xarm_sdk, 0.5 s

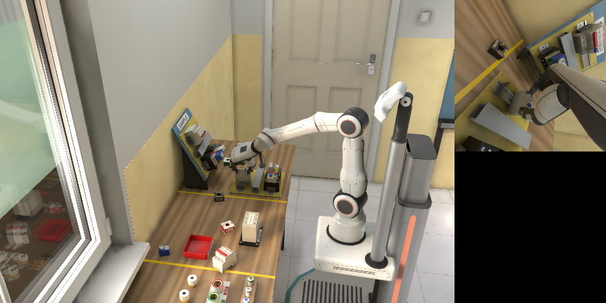R 576 -235 78, 3 -44 -90, 100 4 1, 22, tips 21 37 176, 22 97 178, 9 64 89, -14 61 79, -31 60 72. Camera 184 1550 1215, 22 -84 -49, -97 -24 -3
arm.set_servo_cartesian([576.1, -235.1, 78.3, 179.4, 26.3, 92.1])
arm.set_gripper_position(139)
arm.move_thumb(20.8, 37.1, 176.3)
arm.move_index(21.8, 97.0, 177.9)
arm.move_middle(9.3, 64.4, 88.8)
arm.move_ring(-14.4, 61.0, 79.1)
arm.move_little(-31.2, 59.6, 71.7)

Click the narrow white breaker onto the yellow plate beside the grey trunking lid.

arm.set_servo_cartesian([574.7, -237.3, 61.4, 179.2, 26.0, 91.5])
arm.set_gripper_position(46)
arm.move_thumb(23.7, 60.4, 170.4)
arm.move_index(24.7, 74.3, 171.9)
arm.move_middle(9.3, 64.4, 88.7)
arm.move_ring(-14.9, 60.8, 79.3)
arm.move_little(-30.6, 59.5, 71.8)
